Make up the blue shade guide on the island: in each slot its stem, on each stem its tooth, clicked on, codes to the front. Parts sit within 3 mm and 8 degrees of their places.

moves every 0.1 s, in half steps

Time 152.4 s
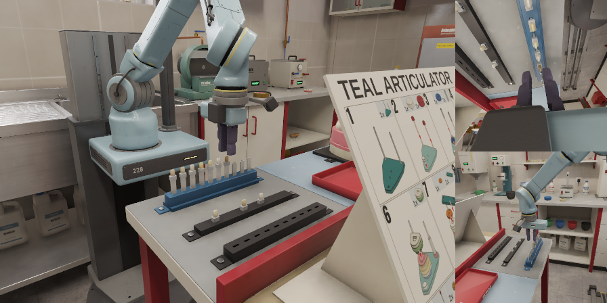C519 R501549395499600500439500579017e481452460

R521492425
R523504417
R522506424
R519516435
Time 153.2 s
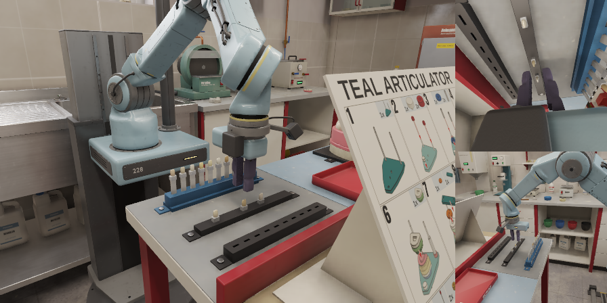C519 R507559371499600500439499579017e488469441

R499534497
R500516500
hold
hold
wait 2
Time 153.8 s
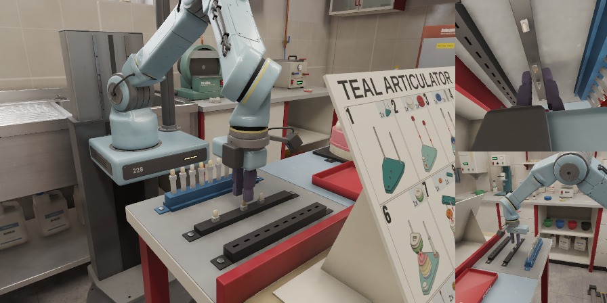C519 R507563371499600500439500579017e489471440

hold
hold
R499510502
R499518502
R499524502
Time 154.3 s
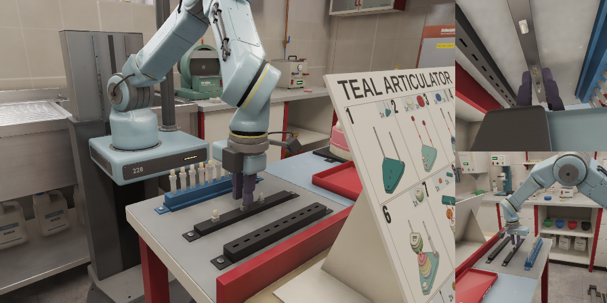C519 R507565371499600500439500579017e489472439

R499522502
R499518502
R499512502
R499506502
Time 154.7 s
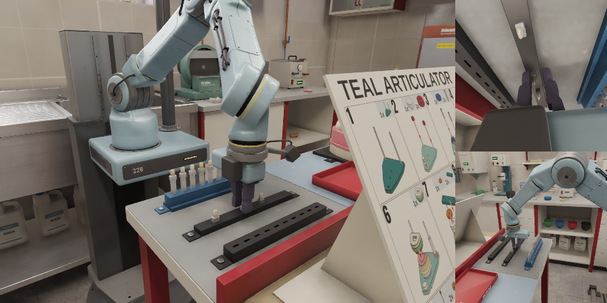C519 R507568371499600500439500579017e490474438

hold
R499502502500500500483
hold
hold
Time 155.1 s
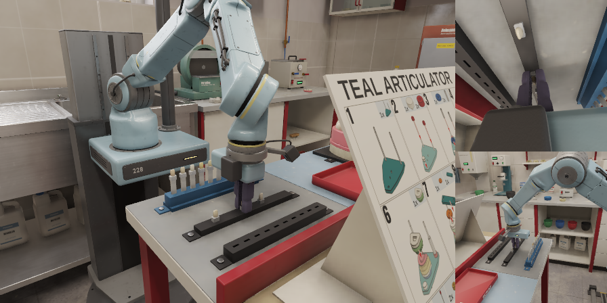C519 R507568371499600499439500579008e490473438

hold
hold
hold
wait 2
R500482500
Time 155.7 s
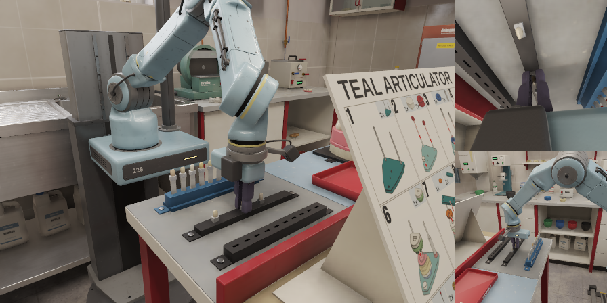C519 R507568372499600500439500579007e490473438

R500462500
R500444504
R500440509
R497442519
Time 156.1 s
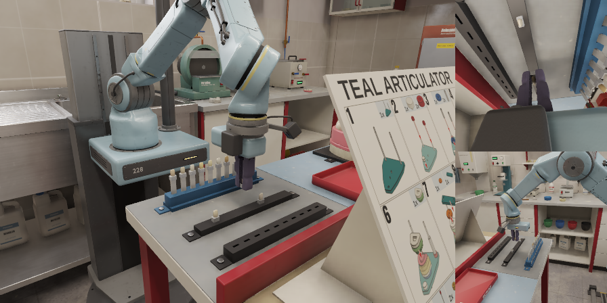C519 R507556373499600499439500579007e488468442

R495452531
R495466543
R494476554
R492486566
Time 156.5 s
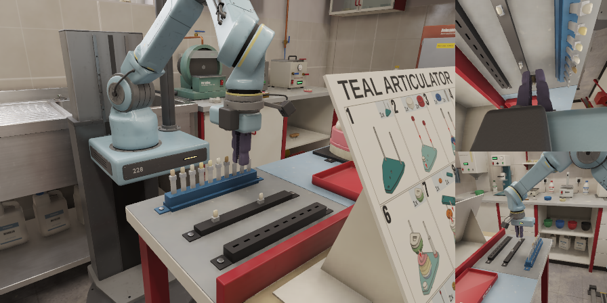C519 R505549383499600499439500579007e485460450

R491494577
R490500579
R492504570
R493514551
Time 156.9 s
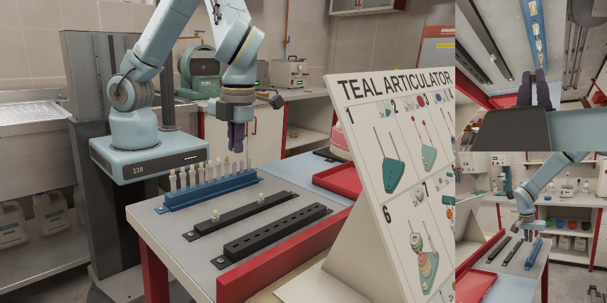C519 R504550399499600499439500579007e481452461

R497526532
R499530515
R500524504
R500514500
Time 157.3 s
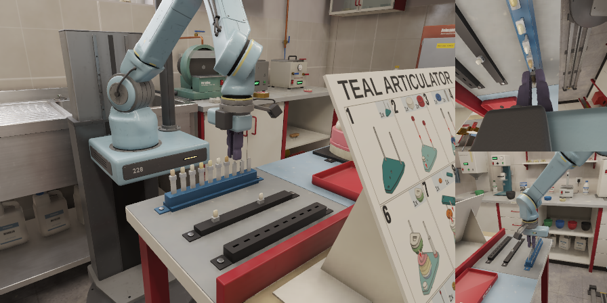C519 R503555402499600500439500580007e483453462

hold
hold
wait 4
R500502500
R500504500
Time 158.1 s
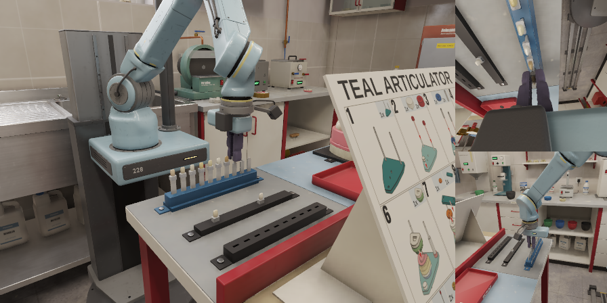C519 R503556402499600500439500579007e483453462

R500506500
R500508500
R500510500
R500512500
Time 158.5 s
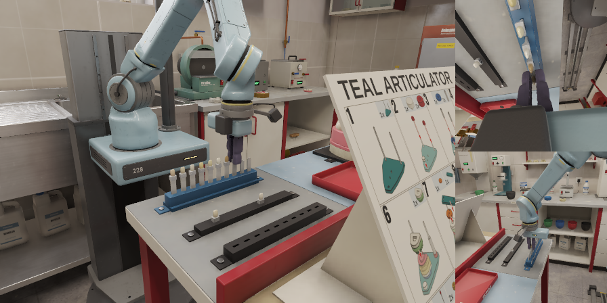C519 R503557402499600499439500579007e484454461

R500512500
R500514500
R500516500
R499512502
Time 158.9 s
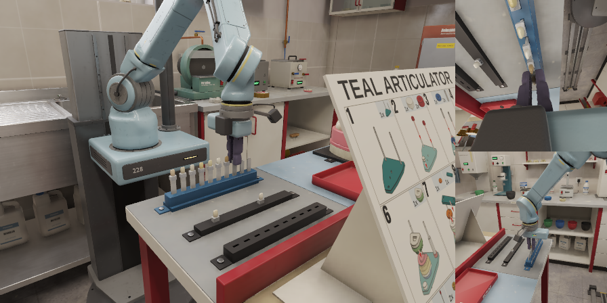C519 R503558402499600499439500579007e484454461

R499508502
R500504500
R500502500
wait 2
R500502500500500500510
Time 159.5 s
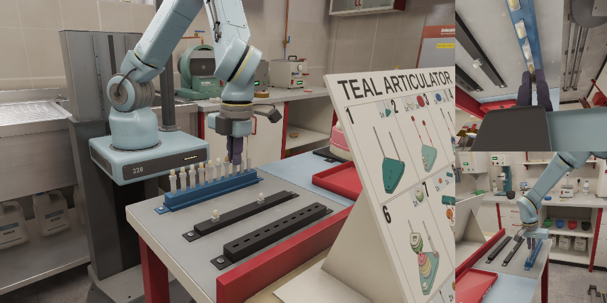C519 R503558402499600499439500579007e484454461

hold
hold
hold
hold
hold
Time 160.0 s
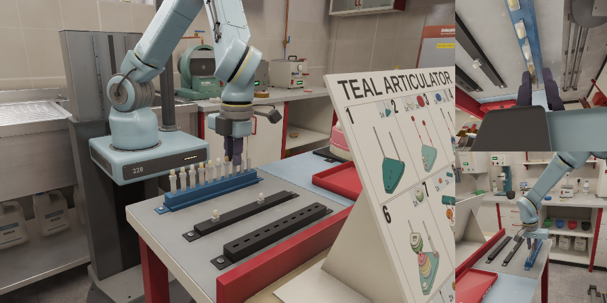C519 R503558402499600499439500579017e484454461

R501482498
R502466496
R499460488
R495464475
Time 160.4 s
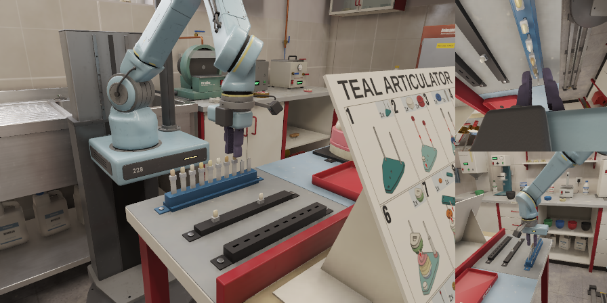C519 R503553401499600499439500579017e482452462

R490478447
R483492421
R479502403
R477502397
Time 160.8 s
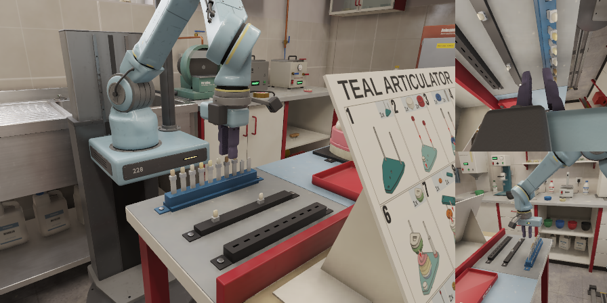C519 R501549388499600500439500579017e481456453

R480502406
R482506418
R486514432
R490528447
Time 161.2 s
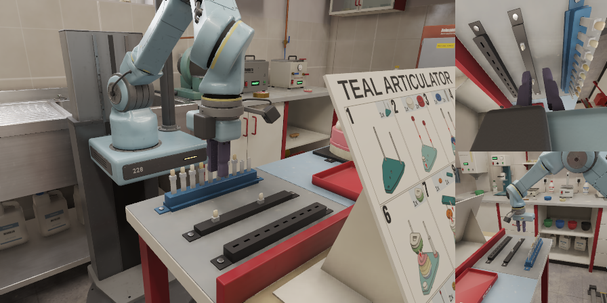C519 R496550367499600500439500579017e481464439

R492544464
R495552479
R498544490
R499534497
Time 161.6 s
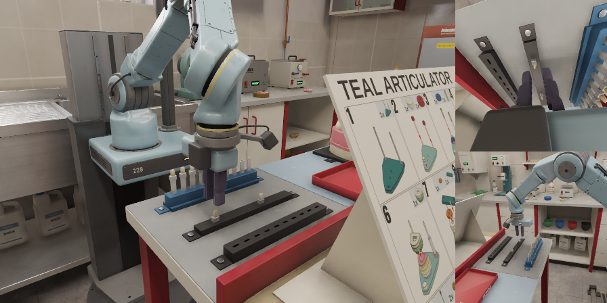C519 R495560361499600500439500579017e482471432

R500516500
hold
hold
R499500502
